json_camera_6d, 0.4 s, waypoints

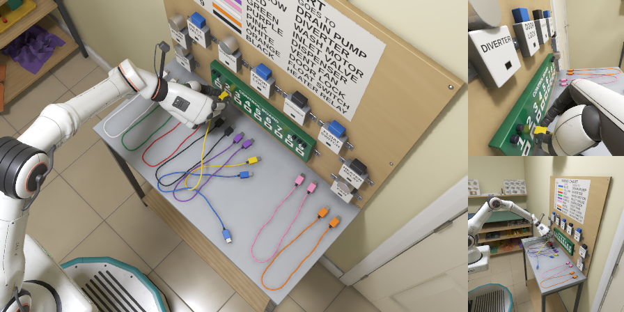R -39 -174 1421, 50 -19 84, 70 66 -27, 3, tips 21 50 176, 22 84 178, 10 64 89, -15 61 79, -31 60 72. Base. Camera 1368, -1 -38 -92
{"arm": {"position": [-0.039, -0.174, 1.421], "rotation": [0.509, -0.722, -0.468, 0.699, 0.665, -0.265], "gripper": 0.003, "thumb": [0.021, 0.050, 0.176], "index": [0.022, 0.084, 0.178], "middle": [0.010, 0.064, 0.089], "ring": [-0.015, 0.061, 0.079], "little": [-0.031, 0.060, 0.072]}, "base": [0.000, 0.000, 0.000]}

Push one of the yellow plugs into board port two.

{"arm": {"position": [-0.037, -0.178, 1.424], "rotation": [0.535, -0.694, -0.482, 0.681, 0.692, -0.241], "gripper": 0.000, "thumb": [0.025, 0.072, 0.169], "index": [0.026, 0.060, 0.169], "middle": [0.009, 0.064, 0.088], "ring": [-0.015, 0.062, 0.078], "little": [-0.031, 0.060, 0.072]}, "base": [0.000, 0.000, -0.001]}
